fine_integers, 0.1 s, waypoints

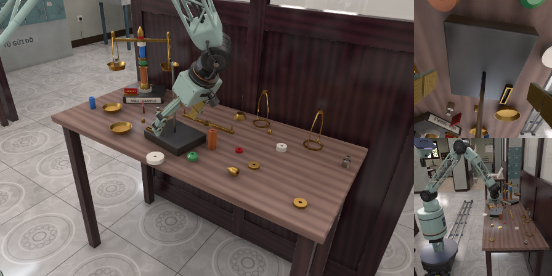R 777 -119 830, 17 50 -85, -95 31 0, 160. Base. Camera -106 -638 1365, 79 35 -50, 42 -91 2
77682,-11876,83047,-15580,21507,4445,15994,0,0,0

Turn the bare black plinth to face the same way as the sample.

77682,-11876,82047,-15703,21432,4453,15991,-11,-39,6
